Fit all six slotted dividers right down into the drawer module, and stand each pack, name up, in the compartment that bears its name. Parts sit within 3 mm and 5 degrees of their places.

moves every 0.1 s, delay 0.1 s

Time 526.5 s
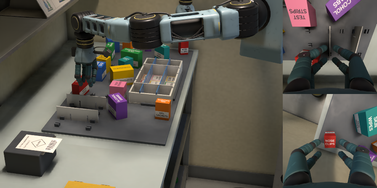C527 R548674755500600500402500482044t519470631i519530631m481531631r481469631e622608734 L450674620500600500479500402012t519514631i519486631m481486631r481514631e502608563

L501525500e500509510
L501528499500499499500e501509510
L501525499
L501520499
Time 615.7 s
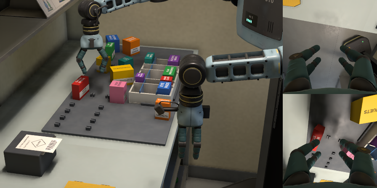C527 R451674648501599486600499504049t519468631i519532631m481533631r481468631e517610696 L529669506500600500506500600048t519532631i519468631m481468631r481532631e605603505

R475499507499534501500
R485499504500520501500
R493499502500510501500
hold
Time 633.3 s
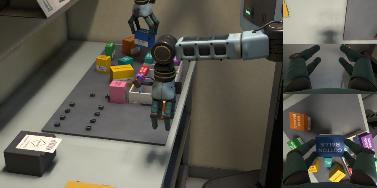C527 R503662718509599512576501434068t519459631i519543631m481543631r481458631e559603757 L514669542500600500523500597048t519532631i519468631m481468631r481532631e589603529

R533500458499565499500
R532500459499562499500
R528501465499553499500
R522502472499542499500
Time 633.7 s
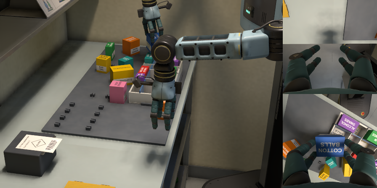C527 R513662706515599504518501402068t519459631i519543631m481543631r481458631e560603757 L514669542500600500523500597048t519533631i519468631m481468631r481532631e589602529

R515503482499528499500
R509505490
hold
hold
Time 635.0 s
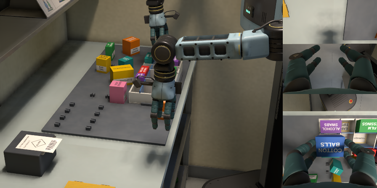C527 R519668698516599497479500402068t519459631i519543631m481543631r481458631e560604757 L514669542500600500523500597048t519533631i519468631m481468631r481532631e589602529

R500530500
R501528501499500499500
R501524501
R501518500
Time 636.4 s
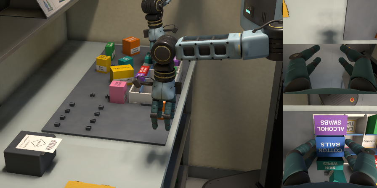C527 R519682698517599496479500402071t519457631i519545631m481545631r481457631e558607756 L514669542500600500523500597048t519533631i519468631m481468631r481532631e589602529

R488472501500501502500i500503500m500503500
R471477502501503503500i500501500r500498500
R453485504501506504500
R435493506502508505500
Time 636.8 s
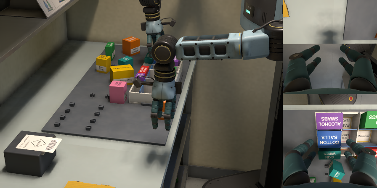C527 R514674698515599496478500402080t519452631i519548631m481548631r481453631e558606756 L514669542500600500522500597048t519533631i519468631m481468631r481532631e589602529

R422497507502509506500
R415499507503510507500e461512466
R413499507503511508500e457509459
R413498507503511508500
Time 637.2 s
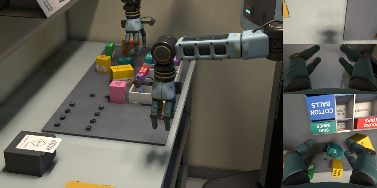C527 R491674700510599497469500405080t519452631i519548631m481548631r481453631e548610749 L514669542500600500523500597048t519533631i519468631m481468631r481532631e589602529

R417498507503510508500
R429499506503508507500
R445500505503507506500
R465501504
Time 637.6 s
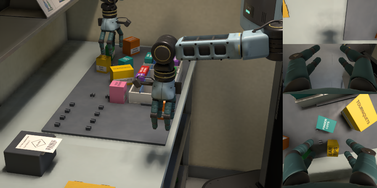C527 R466673702504600498459500409080t519452631i519548631m481548631r481453631e536611734 L514669542500600500523500597048t519533631i519468631m481468631r481532631e589602529

R482502502
hold
hold
R500500500
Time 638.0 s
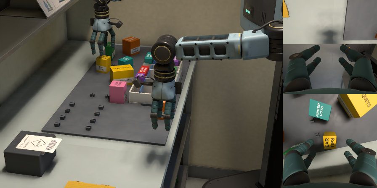C527 R459674702501600500457500410080t519452631i519548631m481548631r481453631e532612727 L514669542500600500523500597048t519532631i519468631m481468631r481532631e589602529

hold
hold
R501499500500500501500
hold
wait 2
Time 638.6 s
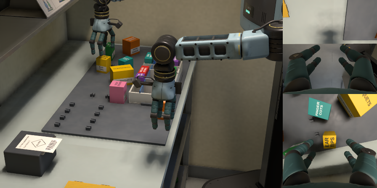C527 R459674702500600500457500410080t519452631i519548631m481548631r481453631e532612727 L514669542500600500523500597048t519533631i519468631m481468631r481532631e589602529

R502508500t500506500i500494500m500494500r500506500
R503517500t500512500i500488500m500488500r500512500
R503524500t500512500i500488500m500488500r500512500
R502524500t500502500i500497500m500497500r500503500
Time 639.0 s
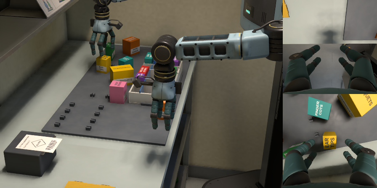C527 R459677702500600500457500410064t519460631i519541631m481540631r481460631e532613727 L514669542500600500523500597048t519533631i519468631m481468631r481532631e589602529

R501519500t500505500i500492500m500492500r500508500
R501514500t500502500i500498500m500498500r500502500
R502508500t500506499i500493499m500493499r500507499
Rt500502500i500497500m500497500r500503500
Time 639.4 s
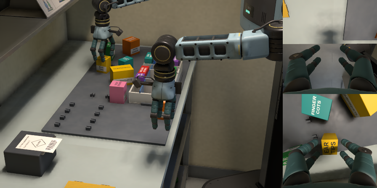C527 R459683702500600500457500410053t519465631i519535631m481535631r481466631e532615725 L514669542500600500523500597048t519533631i519468631m481468631r481532631e589602529

Ri500499500m500499500r500499500
Rm500501500r500498500
Rt500499500i500501500
Rm500501500
Rt500505500i500495500m500495500r500505500
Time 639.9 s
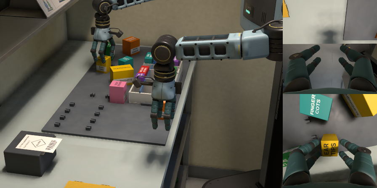C527 R459684702500600500457500410050t519467631i519533631m481533631r481467631e532615725 L514669542500600500522500597048t519533631i519468631m481468631r481532631e589602529

R501500500t500505500i500495500m500495500
Rt500505500i500495500m500495500r500505500
Rt500505500i500495500m500495500r500505500
Rt500505500i500495500m500495500r500505500
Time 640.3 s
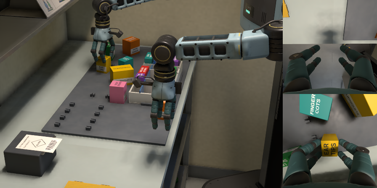C527 R459684702500600500457500410040t519472631i519528631m481528631r481471631e532615725 L514669542500600500523500597048t519532631i519468631m481468631r481532631e589602529

Rt500501500i500498500m500498500r500502500
R502498500t500504499i500493499m500493499r500506499
R501491500i500493498m500493498
R502480500500499500500
R507462498500496500500
R515447495500490500500i500494499
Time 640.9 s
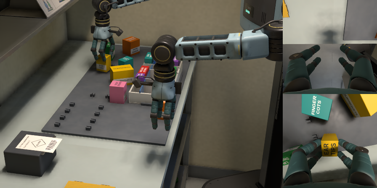C527 R459681702500600500457500410038t519473631i519527631m481527631r481472631e532615726 L514669542500600500523500597048t519533631i519468631m481468631r481532631e589602529

R532443490501479500500
R549448484501466500500
R566463478501453500500
R579478473500444499500
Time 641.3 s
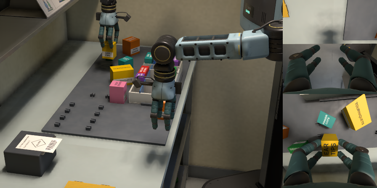C527 R468665699499600500478500402038t519473631i519527631m481527631r481472631e535609734 L514669542500600500522500597048t519533631i519468631m481468631r481532631e589602529

R586490471500439498500
R590497469500436498500
R591499468500435498500
R591500468500435498500
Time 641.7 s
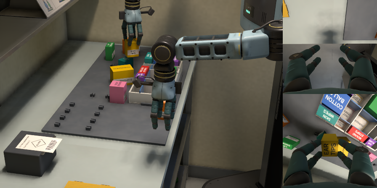C527 R492662691498600501539501408038t519473631i519527631m481527631r481472631e544607746 L514669542500600500522500597048t519533631i519468631m481468631r481532631e589602529

R590500469500436498500
R586501471500439498500
R573501476500448498500
R558502481500459498500
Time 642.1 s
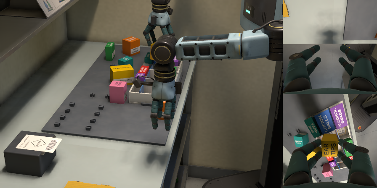C527 R518662682499600500587501450038t519473631i519527631m481527631r481472631e551606751 L514669542500600500522500597048t519533631i519468631m481468631r481532631e589602529

R538504488500473499500e499498499
R522505493e498498498
R510504497e499500499
R505502499500497499500e499500500
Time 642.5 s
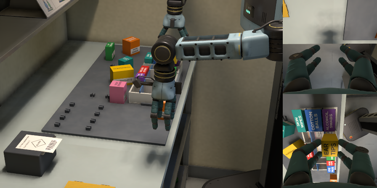C527 R530663678499600500597501478038t519473631i519527631m481527631r481472631e551606752 L514669542500600500523500597048t519533631i519468631m481468631r481532631e589602529

hold
hold
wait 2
R500504500
R499509500
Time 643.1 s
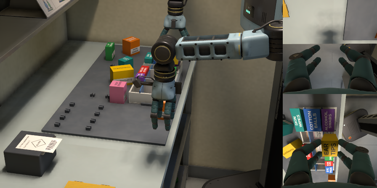C527 R531663678500600500598500479038t519473631i519527631m481527631r481472631e551606752 L514669542500600500523500597048t519533631i519468631m481468631r481532631e589602529

R499514500
R500518500
R499522500
R498526500
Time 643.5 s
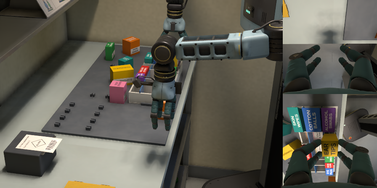C527 R530667678500600500598500479038t519473631i519527631m481527631r481472631e551607752 L514669542500600500523500597048t519533631i519468631m481468631r481532631e589602529

R499530500499500500500
R501531501
R502528501
R502524501
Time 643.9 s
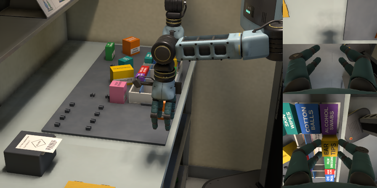C527 R530675678500600500598500479038t519473631i519527631m481527631r481472631e551609751 L514669542500600500523500597048t519533631i519468631m481468631r481532631e589602529

R501517500
R501512500
hold
R501503500
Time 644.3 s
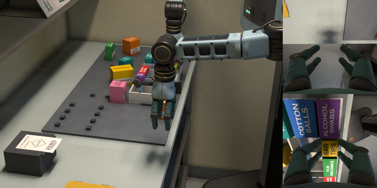C527 R530682678500600500598500479038t519473631i519527631m481527631r481472631e550611750 L514669542500600500523500597048t519532631i519468631m481468631r481532631e589602529

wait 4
Rt500502500i500497500m500497500r500503500
R501498500t500499500i500499500m500499500r500499500
R501492500t500498500i500502500m500502500r500498500
R501485500t500496500i500504500m500504500r500496500
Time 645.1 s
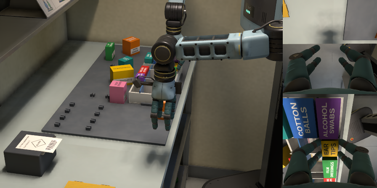C527 R530682678500600500598500479039t519472631i519528631m481527631r481472631e550611750 L514669542500600500523500597048t519532631i519468631m481468631r481532631e589602529

R500478495500497500500i500504500m500504500
R499475488500493500500t500497500r500497500
R496479472500484500500i500502500m500502500
R493487455500475500500
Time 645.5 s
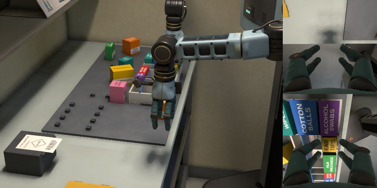C527 R530677677500600500598500481047t519468631i519531631m481531631r481468631e550610750 L514669542500600500523500597048t519533631i519468631m481468631r481532631e589602529

R489494438500466500500e454514448
R487498426500460500500m500501500e451515434
R486498420500456501500e454512425
R487499417500454501500e460508419
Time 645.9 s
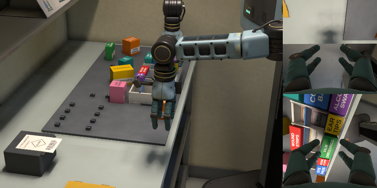C527 R527674662501600500599499511048t519467631i519532631m481532631r481467631e538614737 L514669542500600500523500597048t519533631i519468631m481468631r481532631e589602529

R487499415500453501500
R487499415499453501500
R487499415499453501500
R486499416499453501500
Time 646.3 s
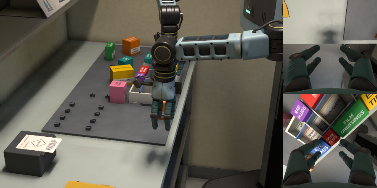C527 R523674636501600501583499556048t519467631i519532631m481532631r481467631e527616712 L514669542500600500523500597048t519533631i519468631m481468631r481532631e589602529

R487499420499455501500
R488499426499459501500
R491499441499467501500
R493499457498476502500
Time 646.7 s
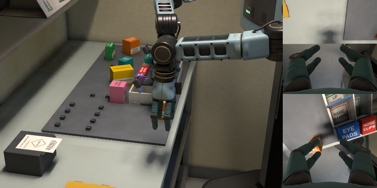C527 R519674611501600501548498588049t519467631i519532631m481532631r481467631e526615687 L514669542500600500523500597048t519533631i519468631m481468631r481532631e589602529

R496500475498485502500
hold
hold
hold
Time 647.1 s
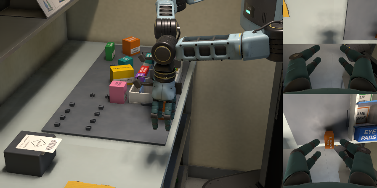C527 R517674600500600501528499596049t519467631i519532631m481532631r481467631e529614676 L514669542500600500523500597048t519533631i519468631m481468631r481532631e589602529

hold
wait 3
R500500503
hold
hold
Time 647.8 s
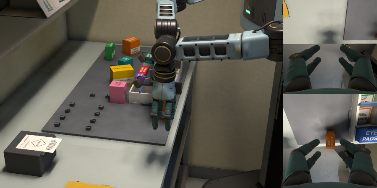C527 R517674600500600500528500596049t519467631i519532631m481532631r481467631e529614676 L514669542500600500522500597048t519533631i519468631m481468631r481532631e589602529

R500499502
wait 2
R500508501t500501500i500498500m500498500r500502500
R500516501500501499500t500505499i500493499m500493499r500508499
R500522501t500501500i500498500m500499500r500502500
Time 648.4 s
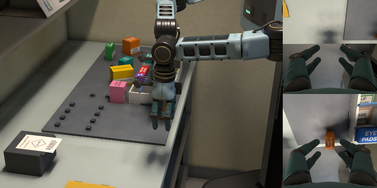C527 R517675600500600500528500596048t519467631i519532631m481532631r481467631e529614676 L514669542500600500523500597048t519533631i519468631m481468631r481532631e589602529

R501523501t500505499i500493499m500494499r500507499
R501519502500500500500t500502500i500499500m500499500r500501500
R501514502t500503500i500496500m500495500r500505500
R501508501t500499501i500501501m500501501r500499501
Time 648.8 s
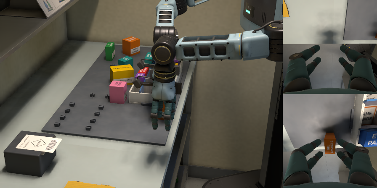C527 R517681600501600500528499596038t519472630i519526630m481527630r481473631e530617675 L514669542500600500523500597048t519533631i519468631m481468631r481532631e589602529

Rt500500501m500501501
Rr500498500
Ri500501500
hold
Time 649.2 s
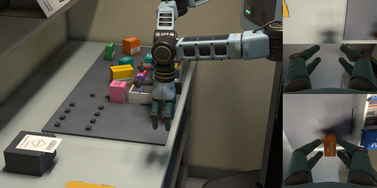C527 R517683600500600500528500596038t519472631i519527631m481527631r481473631e530618675 L514669542500600500523500597048t519533631i519468631m481468631r481532631e589602529

hold
Rt500506500i500495500m500494500r500505500
R500500502
Rt500506500i500495500m500494500r500505500
Rt500506500i500495500m500494500r500505500
R501500501t500501500i500498500m500497500r500505500
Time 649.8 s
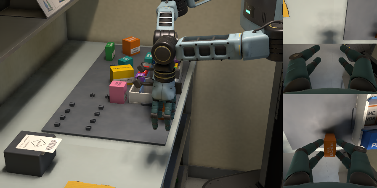C527 R517684600500600500528500596029t519478632i519523631m481522631r481477631e530618675 L514669542500600500523500597048t519533631i519468631m481468631r481532631e589602529

Rt500503499i500495499m500495499r500504499
Rt500505498i500492498m500492498r500507498
Rm500492497
Rr500506498
hold
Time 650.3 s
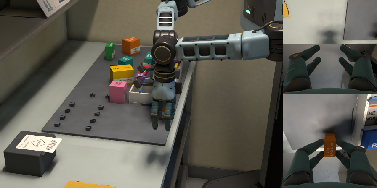C527 R517684600500600500528500596026t519479631i519522631m481521631r481478631e530618675 L514669542500600500523500597048t519533631i519468631m481468631r481532631e589602529

Ri500493498m500493498
hold
R501494502
R501487502
R500471508500503500500
R498454517500508500500
R496444533500516500500
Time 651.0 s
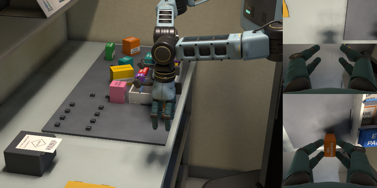C527 R517679601500600500529500596026t519479631i519522631m481521631r481478631e529617676 L514669542500600500523500597048t519533631i519468631m481468631r481532631e589602529

R494445551500526500500
R492456566500533500500
R491472576500538500500
R490485582500541500500
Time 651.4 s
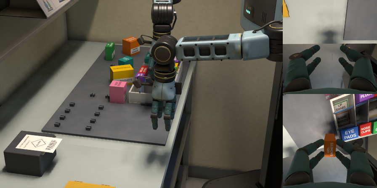C527 R514664615500600499553501585026t519479631i519522631m481521631r481478631e525611689 L514669542500600500523500597048t519533631i519468631m481468631r481532631e589602529

R490493583500542499500
R490498584501543499500
R490499584501543499500
R490500584501543499500
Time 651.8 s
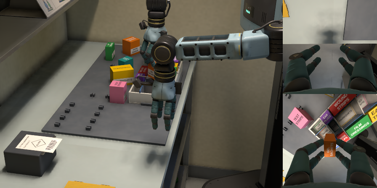C527 R510661643499600499586501550026t519479631i519522631m481521631r481478631e528610718 L514669542500600500522500597048t519533631i519468631m481468631r481532631e589602529

R490500584501543499500
R490500583501542499500
R491500581501541499500
R492500573501537499500
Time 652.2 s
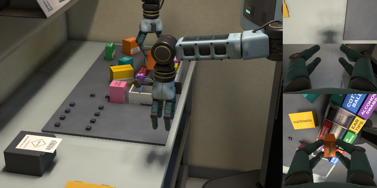C527 R507661664500600499599500514026t519479631i519522631m481521631r481478631e535609733 L514669542500600500523500597048t519533631i519468631m481468631r481532631e589602529

R494501560501531500500
R496503543501522500500
R498504525501513500500
R499505512
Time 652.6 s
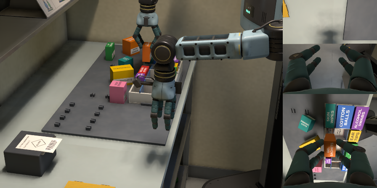C527 R504662682500600499599500483026t519479631i519522631m481521631r481478631e545607746 L514669542500600500522500597048t519533631i519468631m481468631r481532631e589602529

hold
hold
hold
hold
hold
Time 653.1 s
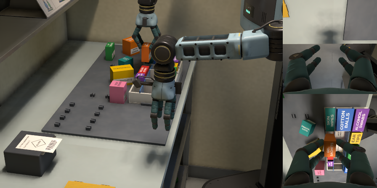C527 R504663684500600500598500479026t519479631i519522631m481521631r481478631e546607748 L514669542500600500523500597048t519533631i519468631m481468631r481532631e589602529

hold
R501499499
hold
hold
R502499499
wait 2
R501499500
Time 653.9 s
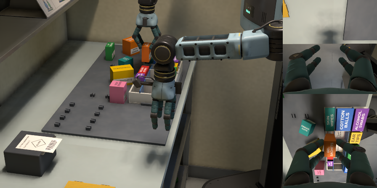C527 R504663684500600500598500479026t519479631i519522631m481521631r481478631e546607748 L514669542500600500523500597048t519533631i519468631m481468631r481532631e589602529

hold
R501502500
R501506501
R501510501500499500500
R501514501
R502519500
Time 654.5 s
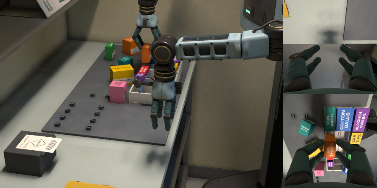C527 R504664684500600500598500480026t519479631i519522631m481521631r481478631e546607748 L514669542500600500523500597048t519532631i519468631m481468631r481532631e589602529

R503524499
R503528499
R502531500
R501530500
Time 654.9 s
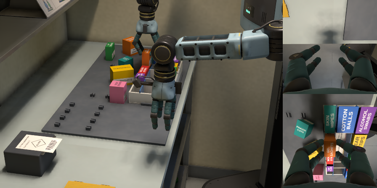C527 R504671684500600500598500480026t519479631i519522631m481521631r481478631e546609747 L514669542500600500523500597048t519533631i519468631m481468631r481532631e589602529

R500527501
R501521501
R501515501
R501509500
